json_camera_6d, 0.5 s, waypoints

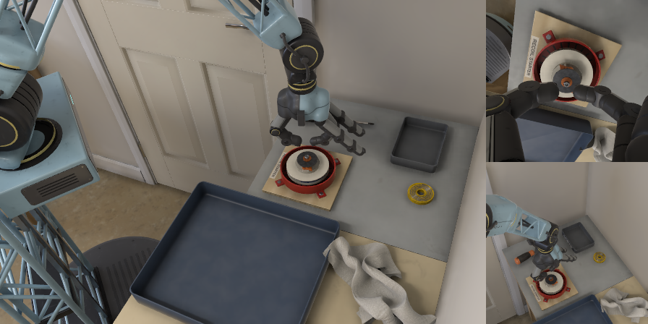R 151 -44 1133, 15 66 74, 98 2 -22, 18, tips 0 -23 158, 30 122 159, 0 18 159, -30 123 159. Base. Camera 936, -14 -66 -74
{"arm": {"position": [0.151, -0.044, 1.133], "rotation": [0.161, -0.751, 0.640, 0.976, 0.023, -0.218], "gripper": 0.018, "thumb": [0.000, -0.023, 0.158], "index": [0.030, 0.122, 0.159], "middle": [0.000, 0.018, 0.159], "ring": [-0.030, 0.123, 0.159]}, "base": [0.000, 0.000, 0.000]}

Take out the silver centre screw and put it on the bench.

{"arm": {"position": [0.152, -0.026, 1.138], "rotation": [0.078, -0.751, 0.656, 0.986, -0.037, -0.160], "gripper": 0.019, "thumb": [0.000, -0.022, 0.158], "index": [0.030, 0.125, 0.156], "middle": [0.000, 0.020, 0.160], "ring": [-0.030, 0.123, 0.158]}, "base": [0.000, 0.000, 0.000]}
